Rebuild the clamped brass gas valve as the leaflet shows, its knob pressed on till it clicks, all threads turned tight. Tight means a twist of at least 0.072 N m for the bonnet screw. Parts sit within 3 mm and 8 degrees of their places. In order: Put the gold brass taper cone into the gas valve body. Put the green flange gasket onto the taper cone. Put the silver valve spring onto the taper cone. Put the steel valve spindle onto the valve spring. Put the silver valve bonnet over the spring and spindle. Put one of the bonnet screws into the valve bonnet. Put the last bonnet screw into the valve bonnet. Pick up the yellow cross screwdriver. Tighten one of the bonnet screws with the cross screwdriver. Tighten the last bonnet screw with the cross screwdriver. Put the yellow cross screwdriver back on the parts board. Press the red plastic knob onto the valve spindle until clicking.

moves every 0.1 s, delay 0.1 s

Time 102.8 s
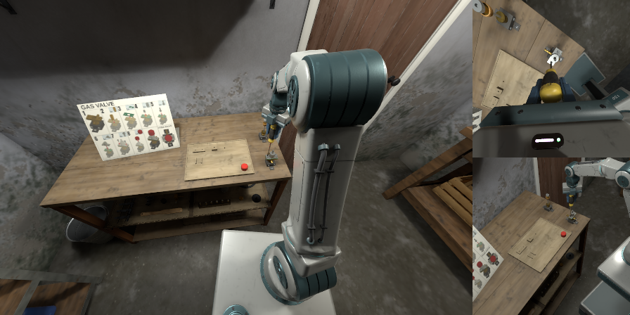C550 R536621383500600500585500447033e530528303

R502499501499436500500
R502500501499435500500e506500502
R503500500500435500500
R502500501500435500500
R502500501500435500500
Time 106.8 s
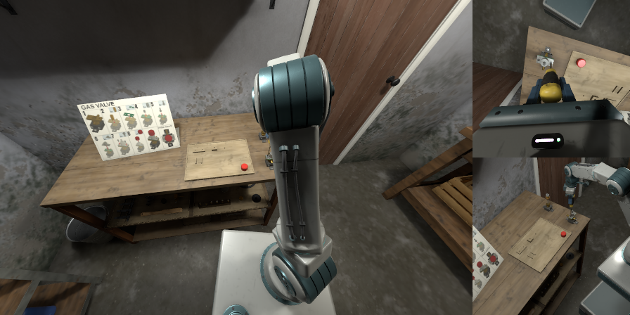C550 R536622385500600500411500454033e517532306

R500500500
R499496500500497500500
R499496500500476500500
R500497499500452501500
R501499499500438501500
R500499498500436500500
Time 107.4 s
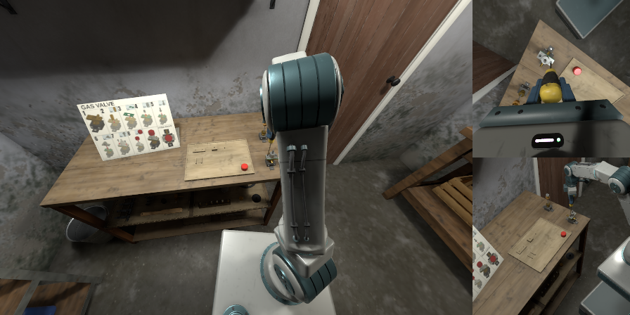C550 R536621385500600500447500415033e521530304

R500499498500436500500
R500500497500435500500
R501500498500435500500
R501500498500435500500
R501500500499436500500
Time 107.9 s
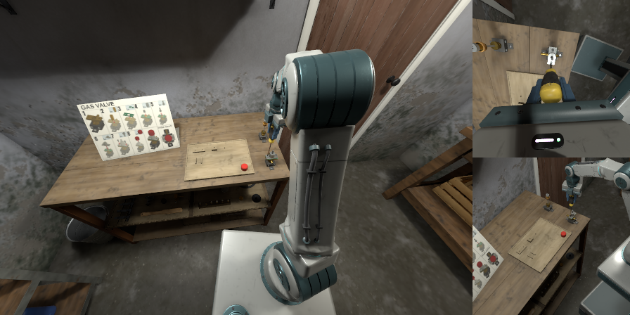C550 R536621384500600500544501410033e526529303

R502500501499435500500
R502500500500435500500
R501499499500435500500
R502499499500435500500
R502500501500435500500e506500500
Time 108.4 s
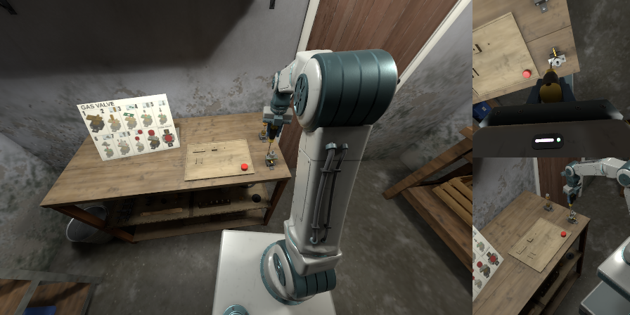C550 R537621384500600500600500501033e531528303

R502500501500436500500
R501500501500436500500
R501499501500435500500
R502500501500435500500
R500500501500435500500
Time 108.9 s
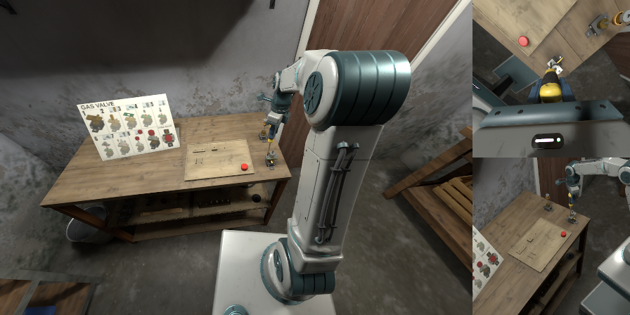C550 R537621384500600500533500595033e536528303

R500500502500435500500
R499500502500435500500
R500500501500439500500
R499502501500460500500
R500505500500487500500
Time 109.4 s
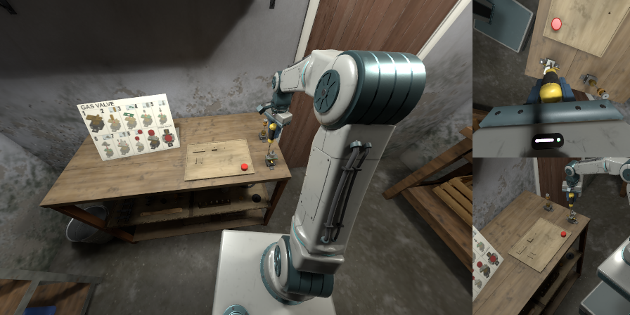C550 R537622385500600500438500578033e541529304

R500505500500521500500
R500504498501547500500
R500504499500561500500
R500503499500564500500
R501503499500565501500
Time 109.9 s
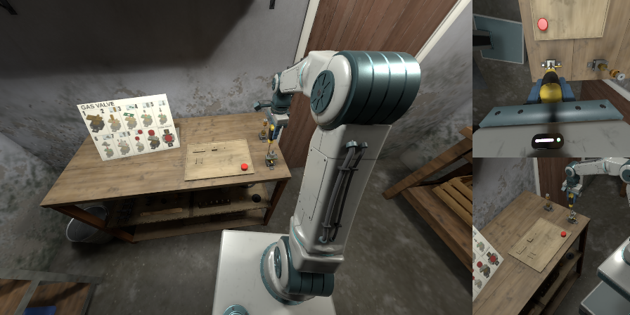C550 R537622385500600500493500600033e539528304

R499503498501565500500
R498504498501565500500
R498504499500564500500e487501500
R499504500500564501500
R499504500500565501500
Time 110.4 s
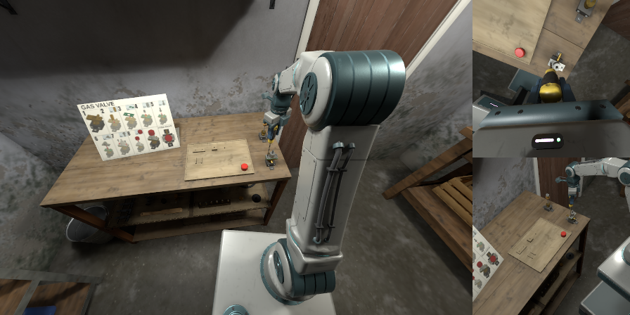C550 R537622384500600500586500552033e534528304

R497504499501565500500
R497504500501565500500
R497504502500564500500
R498504502500564501500
R499504501501564501500
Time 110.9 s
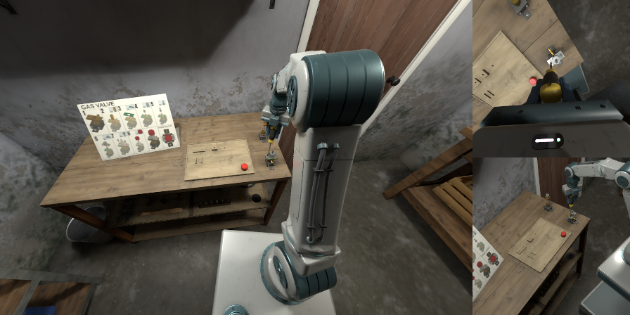C550 R536622384500600499579499438033e528529304

R498504502501565500500
R498504502501565500500
R499503503500565500500e484503503
R499503502501564500500
R499503502501560500500
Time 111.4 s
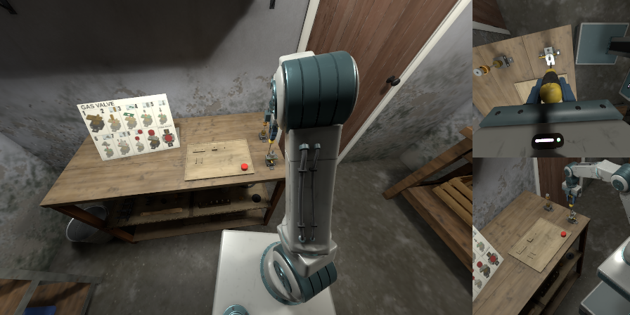C550 R536622385500600499481499402033e521530305

R500503501501540500500
R501503501501519501500
hold
hold
hold
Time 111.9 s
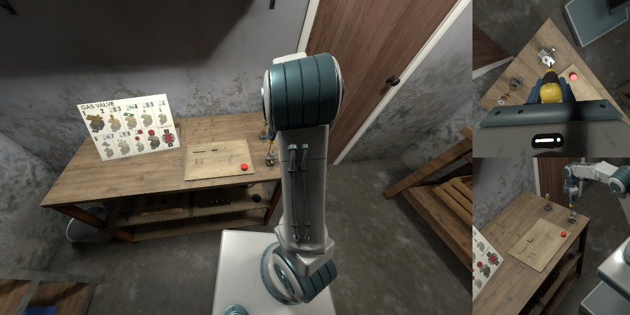C550 R536622385500600499448499414033e519531305

R499502500501497500500
R499500499501494500500
R499497499501495500500
R499493501500497500500
R501490501500494501500
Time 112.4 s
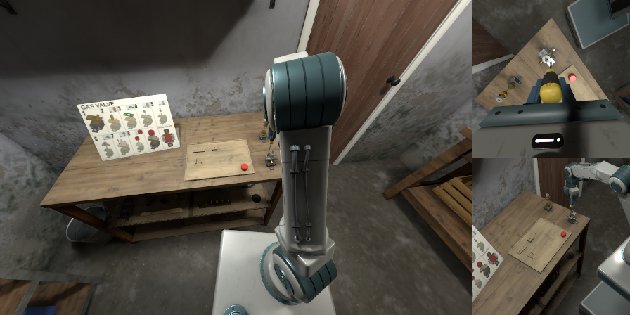C550 R536622384500600500453500412033e520530304

R500490500500487500500
R501489500500473500500
R500489499500460500500
R501489499500449500500
R501488499500444500500
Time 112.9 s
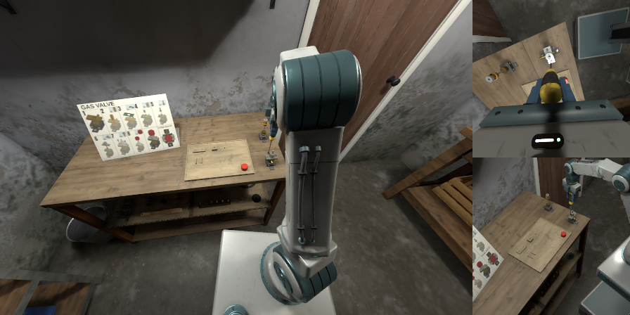C550 R536616384500600500504500400033e524528302

R501487501499441500500
R500487502499441500500
R501487500500441500500
R502487499500441500500
R505489499500440500500
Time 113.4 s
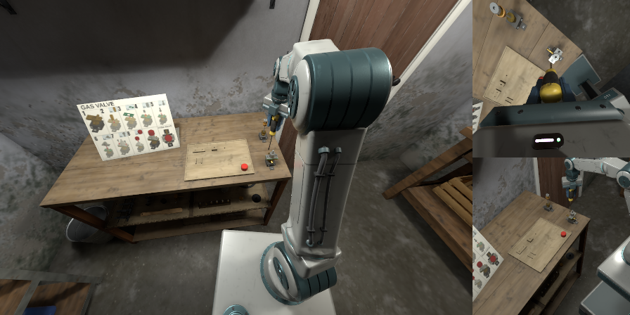C550 R536610385500600500582500443033e528527301

R508492501500440500500
R512496501500440500500
R515498501500441500500
R516500501500441500500
R515500501500440499500
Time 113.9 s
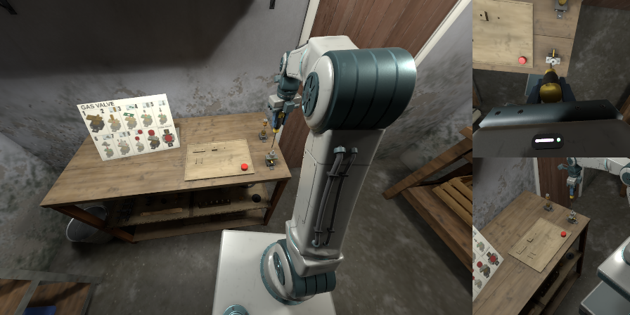C550 R541608385500600500591500541033e533527300

R514500502500440499500
R514501502500440500500e506502504
R512505503499440500500
R508508501500440500500
R504511500500442500500
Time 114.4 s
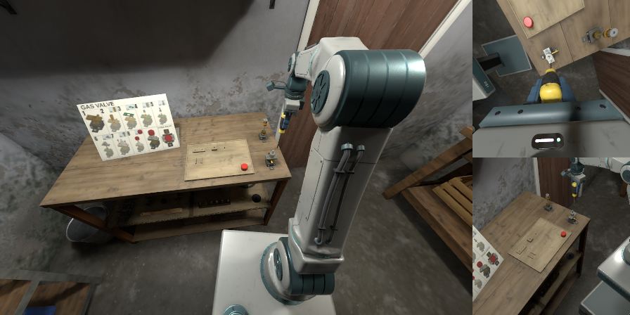C550 R548609386500600500511500599033e537527302

R502513499500446500500
R501515500500456500500
R500515500500467500500
R499512500500481500500
R499507501500492500500
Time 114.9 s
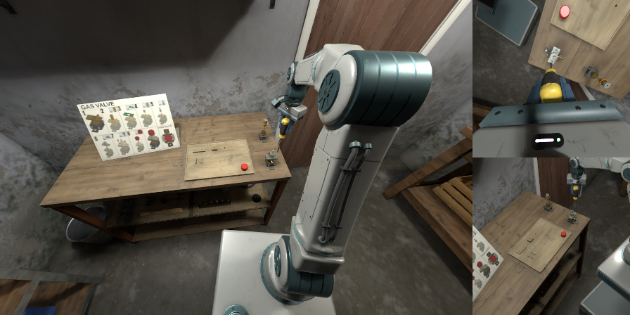C550 R549616386500600500439500579033e541528303

R500503500500498500500
R501501500
hold
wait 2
R500502500
R500506500
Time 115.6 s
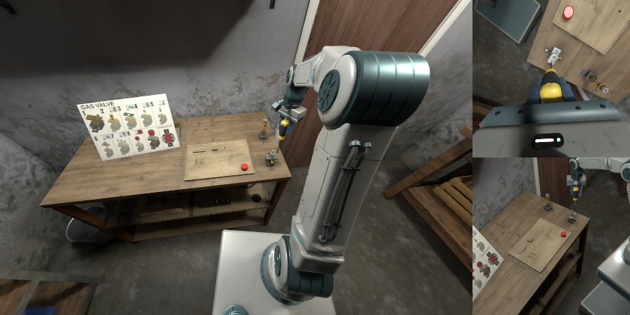C550 R549617386500600500436500577033e541529304

R500509501
R500509501
R500508501
R500506500
hold
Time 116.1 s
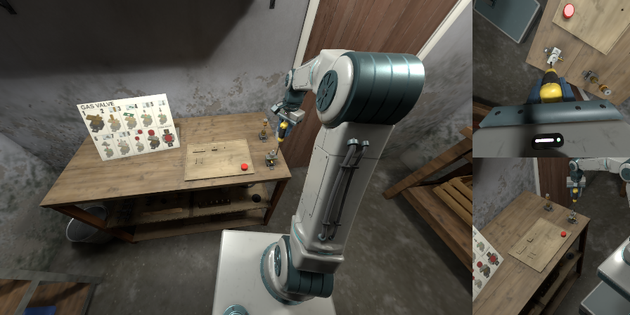C550 R548621387500600500436500577033e542529305

hold
hold
R501503499500524500500
R501503499500549500500
R501504498500564500500
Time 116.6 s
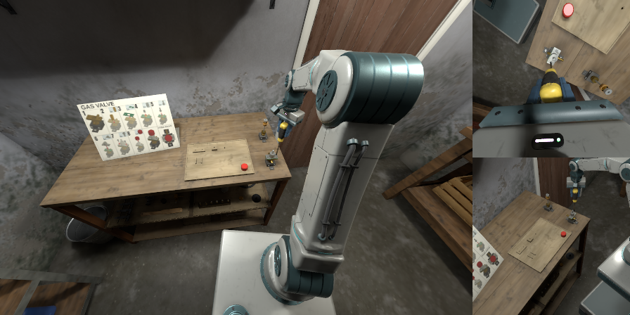C550 R549621387500600500452500588033e541529305

R500504498500566500500
R500504498500566500500
R499504498500565500500
R499504498500565500500
R498504499500566500500e486501503
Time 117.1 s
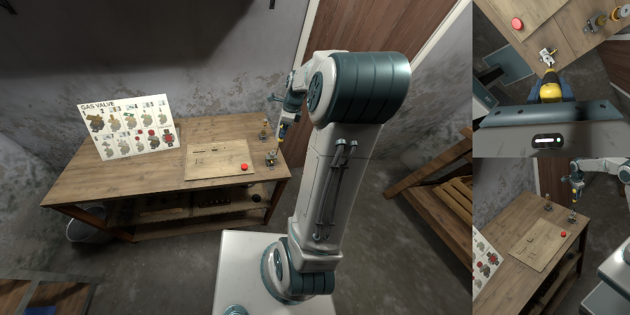C550 R549621386500600500558500582033e536529305

R498504499500566500500
R498504501499565500500
R498504500500565500500
R498504501500565500500
R498504501500566500500
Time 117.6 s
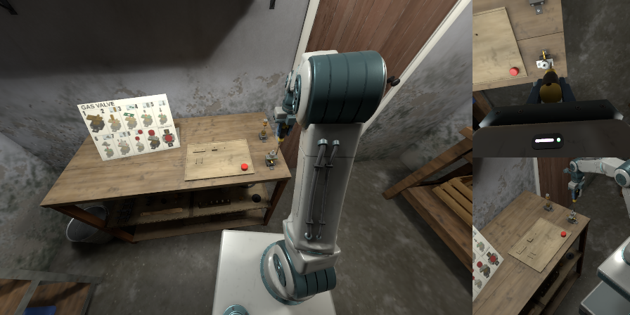C550 R548622385500600500599500483033e530530306

R498504501500566500500
R498504500501566500500
R498504500501565500500e483505504
R499504502500565500500
R499504503499565500500
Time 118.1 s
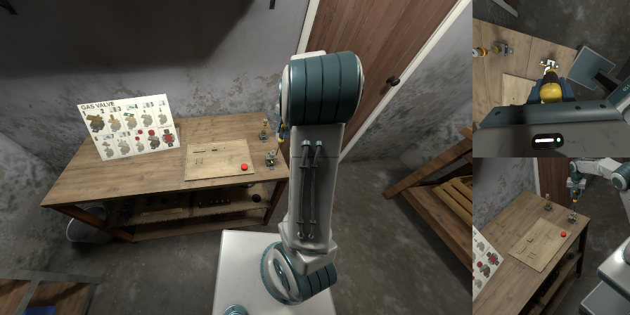C550 R548622385500600501538501407033e525530307

R499504502500566500500
R500504502500566500500
R500504502500566500500
R500503501500561500500
R500503501500540500500
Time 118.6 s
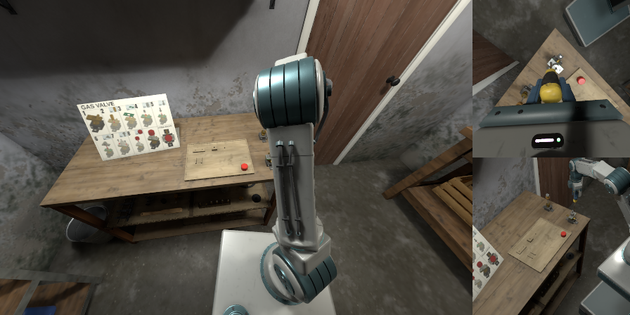C550 R548621387500600500425500434033e515534310

R500503500500517500500
hold
hold
R499500500
R499497500500496500500
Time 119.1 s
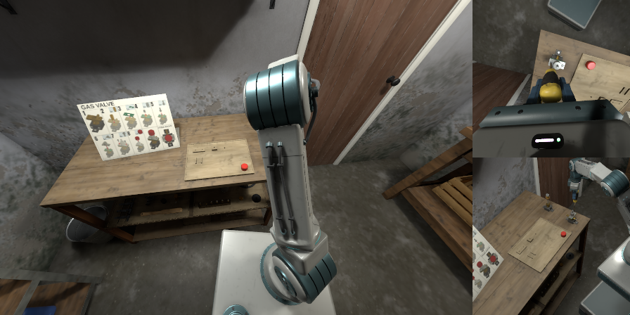C550 R548621387500600500411500454033e514535310

R499496499500475500500
R499497498500452500500
R499498498500439500500e515493495
R500499498500436500500
R500500498500436500500
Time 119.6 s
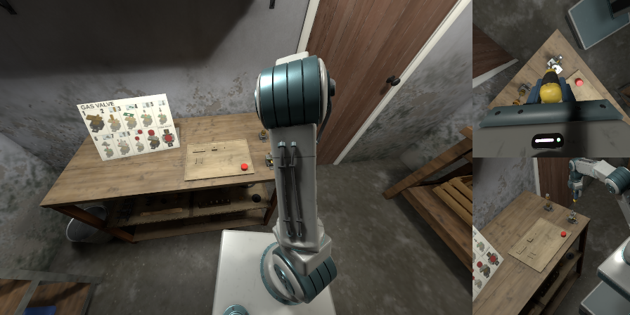C550 R547620386500600500468500405033e520532307

R501500499499435500500
R501500499499435500500
R500499500499435500500
R501499498500436500500
R502499498500436500500
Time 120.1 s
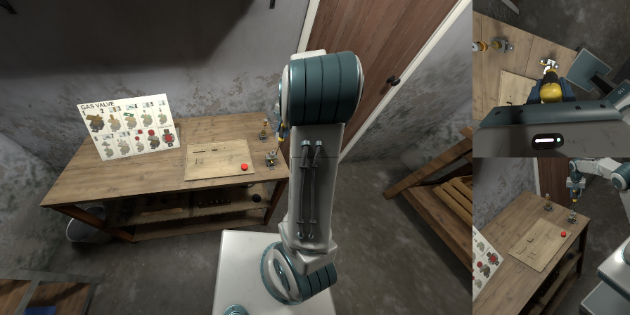C550 R547620385500600500571500430033e527530306

R502500498500435500500
R502500501499435500500
R502500501499435500500
R502500500500435500500
R502500500500435500500e508499499
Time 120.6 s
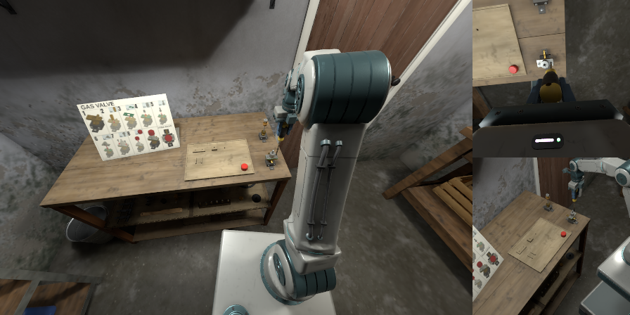C550 R548621385500600500597500523033e532529305

R502499500500435500500
R501500503499435500500
R501500502500436500500
R501500501500436500500
R499500501500435500500
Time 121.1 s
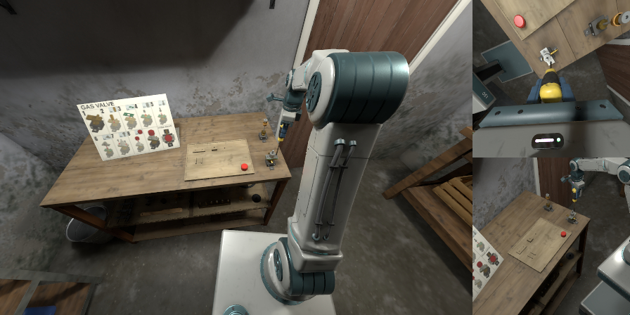C550 R549621386500600500511500599033e538529305

R500500502500435500500
R499500502500439500500
R499502501500460500500
R499505500500487500500
R501505499500522500500
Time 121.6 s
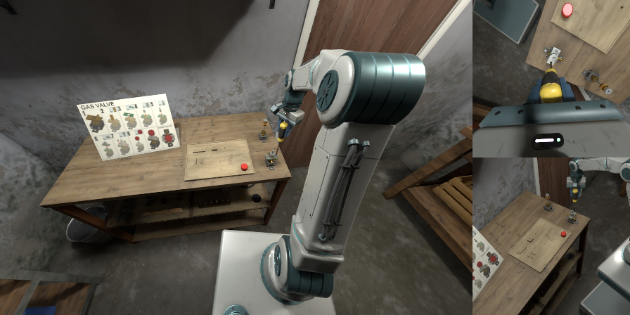C550 R548621387500600500437500577033e542529305

R501504499500548500500
R501504499500563500500e488501502
R500503498500566500500e487501502
R500503498500566500500
R500503499500565500500
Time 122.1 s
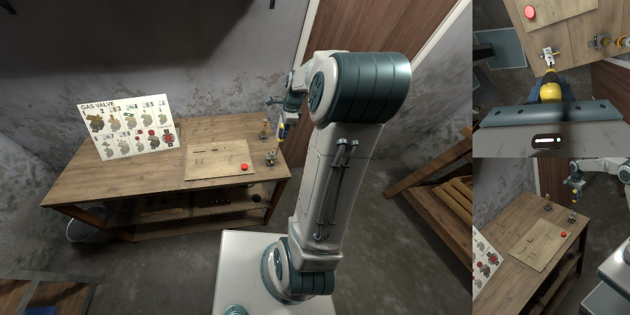C550 R549621386500600500528500596033e537529305

R499504499500566500500
R499504499500566500500
R499504499500566500500
R498504500500566500500
R498504500500566500500e485502502
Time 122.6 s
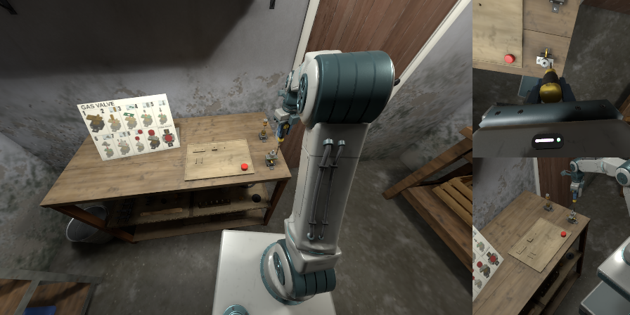C550 R548622385500600500599500516033e532529306

R498504499501566500500
R498504500501566500500
R498504501500566500500
R497504502500566500500
R498504502500566500500
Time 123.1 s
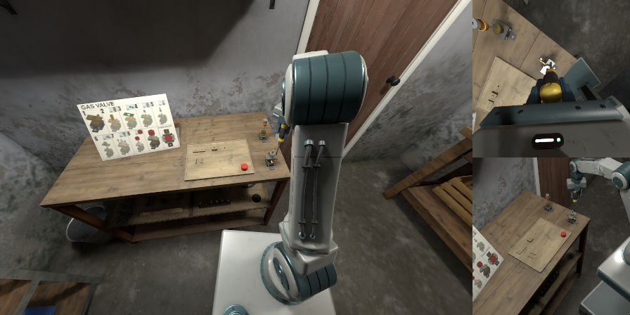C550 R548622385500600500557500418033e526530307

R499504503500566500500
R500504503500566501500e482507507
R499504501501566500500e480507506
R500503501501566500500e479507505
R500503502500566500500
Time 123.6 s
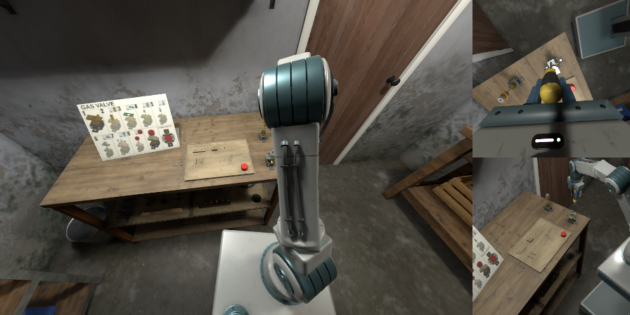C550 R548622386500600500451500413033e517533309

R500503502500562500500
R500503501500541500500
hold
hold
R499503500500501500500
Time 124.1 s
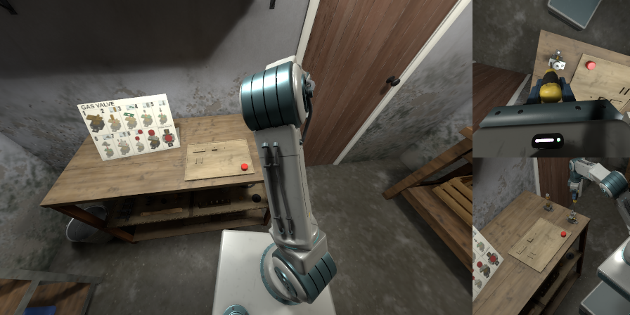C550 R548622387500600500411500454033e512536311

hold
hold
hold
R500500500
R499497500500496500500
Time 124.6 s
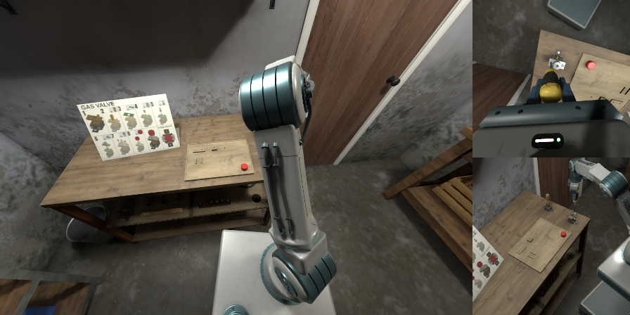C550 R548622387500600500411500455033e512536311

R499496499500475500500
R499496499500452500500
R500498498500439500500
R500500499499436500500
R500500499499435500500
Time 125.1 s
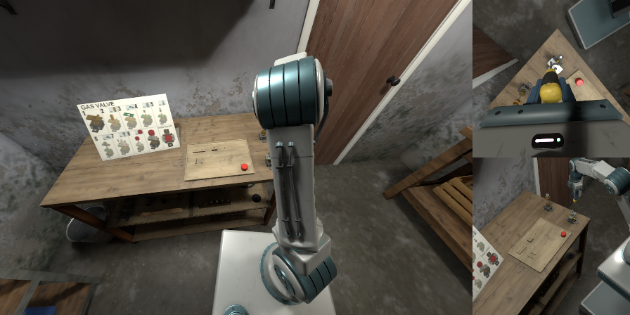C550 R547621386500600500457501410033e517533308

R501500498500435500500
R502499498500435501500
R501499497500435500500
R502499499500435500500
R502500499500436500500
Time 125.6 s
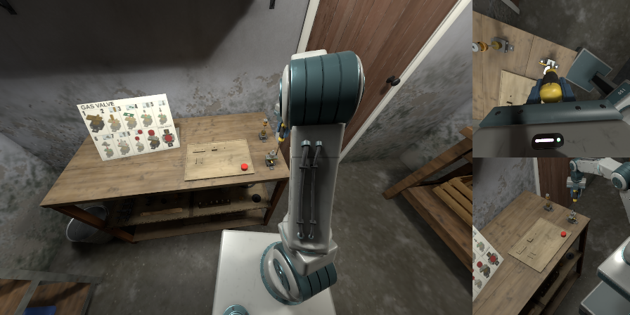C550 R547621385500600500563500422033e526530306

R502500500499436500500e509499500
R502500501499435500500
R501500500500435500500
R502499500500435500500
R502499500500435500500
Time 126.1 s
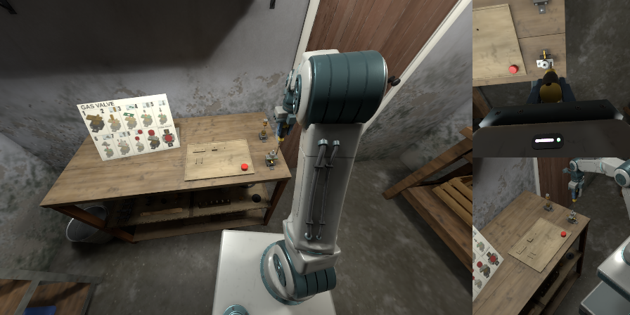C550 R548621385500600500594500533033e533529305

R501500502500435500500
R501501502500435500500
R501500501500436500500
R500499501500436500500
R499500502500435500500
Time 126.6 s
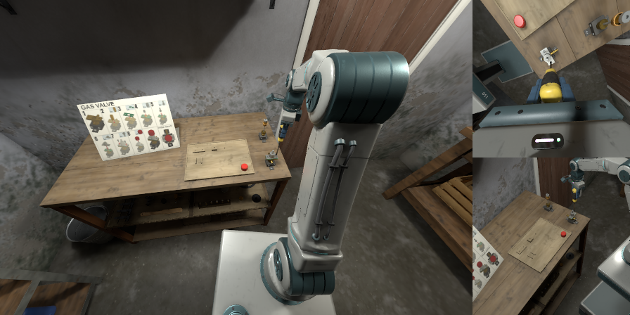C550 R549621386500600500522500598033e537529305

R500500502500435500500e506501500
R499500501500439500500
R499502501500460500500
R500505500500487500500
R500505500500522500500
